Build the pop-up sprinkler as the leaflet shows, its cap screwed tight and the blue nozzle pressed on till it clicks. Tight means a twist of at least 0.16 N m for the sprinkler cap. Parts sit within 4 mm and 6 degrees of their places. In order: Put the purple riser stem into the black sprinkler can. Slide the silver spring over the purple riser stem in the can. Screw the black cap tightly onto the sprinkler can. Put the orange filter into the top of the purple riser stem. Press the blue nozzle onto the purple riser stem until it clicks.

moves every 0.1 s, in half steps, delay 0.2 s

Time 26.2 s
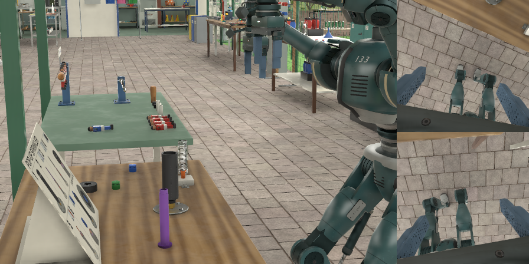C512 R545571799500600500469500595110e562529871 L545552694500600501468500595110e617512681

hold
B503500501
B512500505
B524500509
B536501514
B547501518
B555501521
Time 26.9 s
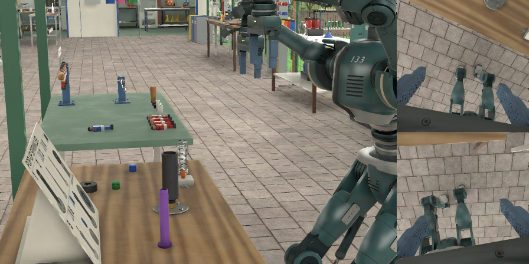C512 R538571795500600500467500594110e556529869 L540552690500600500466500594110e614512679

B560502523
B563502524
B564502525
B564502525
B560502523
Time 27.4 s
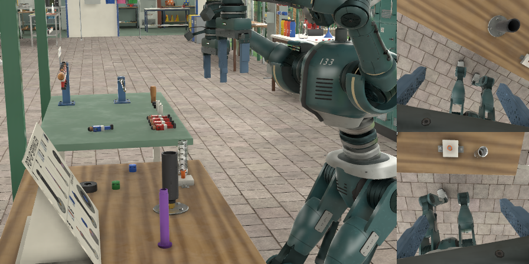C512 R508571774500600500459500591110e522529850 L519552670500600501458499591110e594512666

B554501521
B546501518
B536501514
B525500509
B513500505
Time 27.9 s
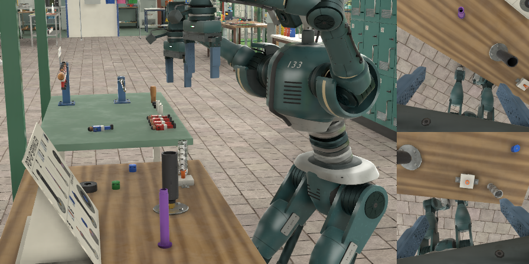C512 R481572752501600500452500588110e488529828 L500552649500600501451500587110e575512650

hold
hold
hold
hold
hold
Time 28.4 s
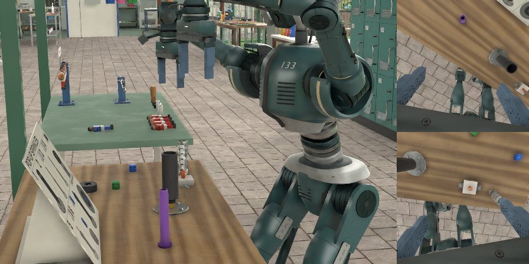C512 R477571749500600500451500587110e480529823 L498552646500600501450500587110e571512647

hold
hold
R503510510501500498460 L494514495500500500460
R504522521502500497460 L487532487500500500460
R505542539504500495460 L476556479500500500460
R508558555503500492460 L467576471500500500460e472544474
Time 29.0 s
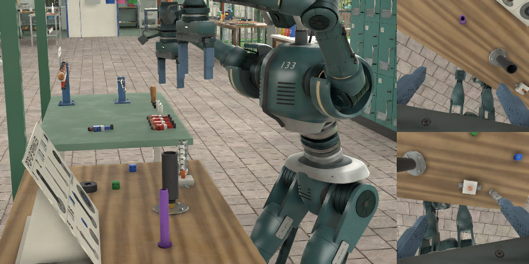C512 R477572749501600500451500587108e480530823 L497553645500600501450499587105e571513646

R511568564503500492462 L463590466500500500460e468552473
R510572566505500491500 L461594465500500500464e468558473
R511574567506500492500 L463594466e466558479
R512574565506500492500 L463594469499500502500
R511574564505500491500 L465594470
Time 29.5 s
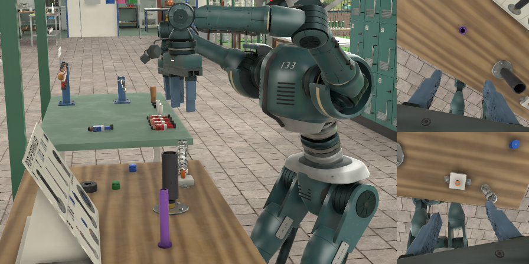C512 R479588764507600503451501587063e482541836 L489573638501600501450500587060e564524640

R509574563505500491500 L467596471
R509574557506500492500 L471596472
R508570549506500492500 L476590476e474558495
R507554533 L484568485e481546495
R504536518502500497500 L492544494
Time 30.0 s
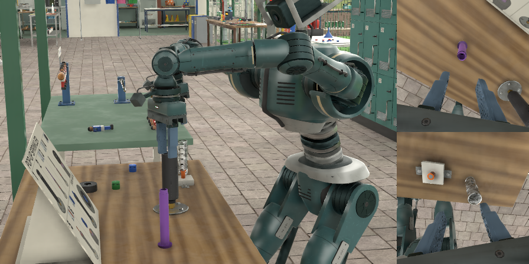C512 R482608781515599508451500587052e489557850 L480600630500600500450500587042e554539638

R502516507 L497520498
hold
hold
hold
hold
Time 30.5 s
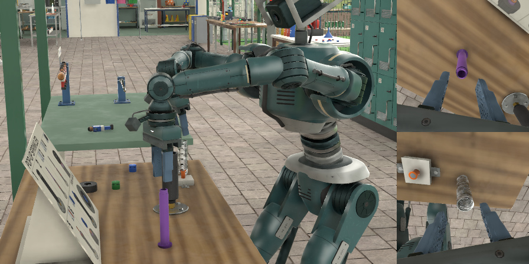C512 R483617786518598510451500587052e492561853 L478610627500600500450500587042e552546637

L501512498
L503526500
L503536500
L500538500
L500536500
L500528500
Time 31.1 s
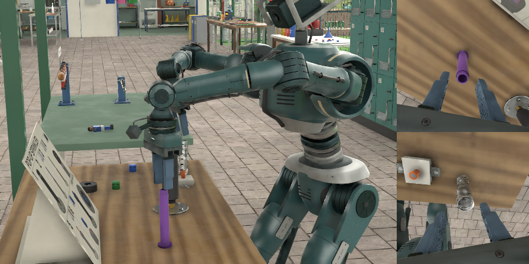C512 R483617786518598510451500587052e492561853 L478616627500600500450500587042e552548637

L500516500
hold
hold
L500500500500500500475
hold
hold
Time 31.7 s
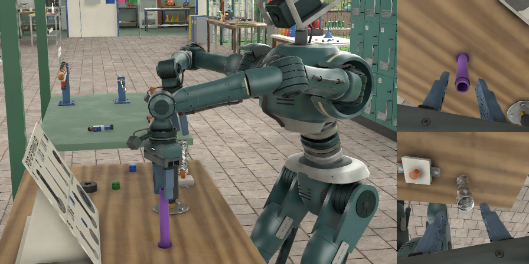C512 R483617786518598510451500587052e492561853 L478621627500600500450500587042e551551636

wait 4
L500498500500500500494
hold
hold
L500500500
hold
hold
L500486503
L501468506
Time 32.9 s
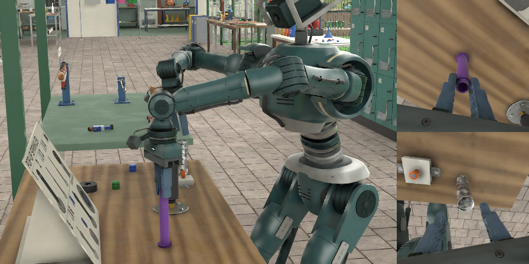C512 R483617786518598510451500587052e492561853 L478621627500600500450500587021e551551636

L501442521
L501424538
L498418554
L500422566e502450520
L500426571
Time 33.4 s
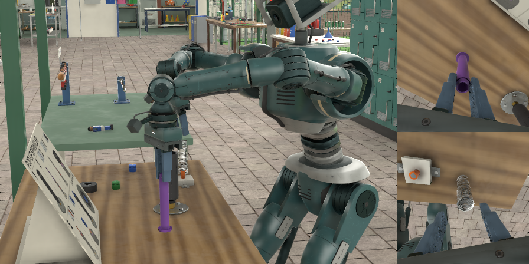C512 R483617786518598510451500587052e492561853 L478610632500600500450500587021e553545637

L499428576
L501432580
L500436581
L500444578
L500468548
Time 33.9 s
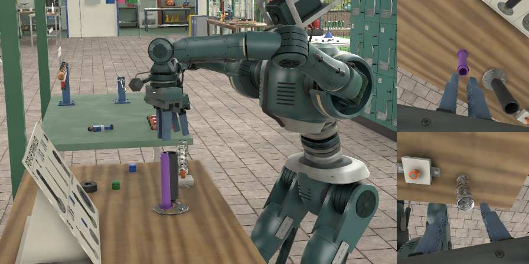C512 R483617786518598510451500587052e492561853 L478590651500600500450500587015e553533643

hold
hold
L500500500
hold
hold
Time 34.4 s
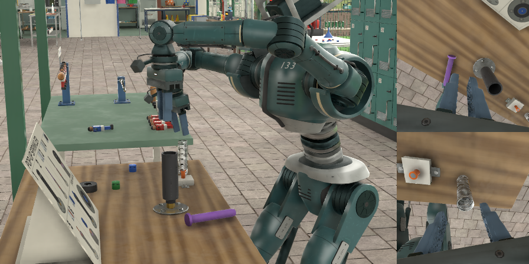C512 R483617786518598510451500587052e492561853 L478582662500600500450500587015e552529647

L509512502499500502520
L519524505498500503500
L535542507497500508500
L549560512494502511500
L556570516493502512500
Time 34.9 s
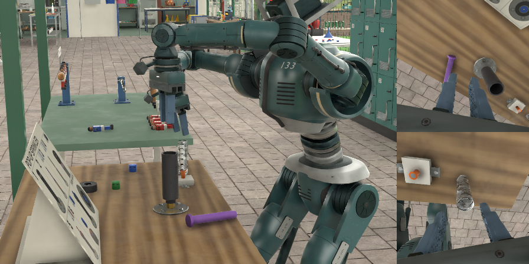C512 R483617786518598510451500587052e492561853 L480584663499600499450500587024e553529645

L558572517493502512500e545502469
L559576515493502512500e538502474
L559576515493502512500e533506477
L558576517496500512500e526510480
L558576517494500511500
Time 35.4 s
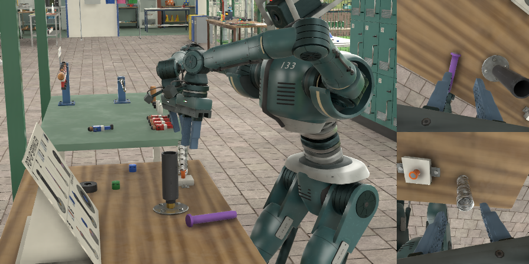C512 R483617786518598510451500587052e492561853 L494603666488599493451500587035e565529636

L556578516493502512500
L555578515493502512500e506542476
L550578514494502511500e502568468
L544572512494500511500e497572472
L528554509495500509500
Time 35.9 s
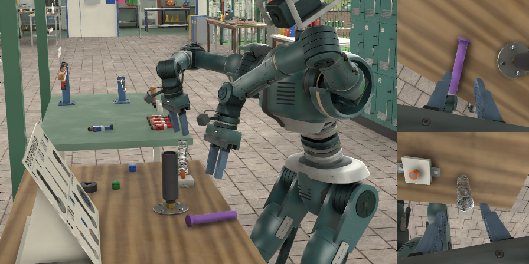C512 R483617786518598510451500587052e492561853 L510624671476596487452500588035e569535630

L515536504498500506500
L504518501
hold
L500500500
L500500500
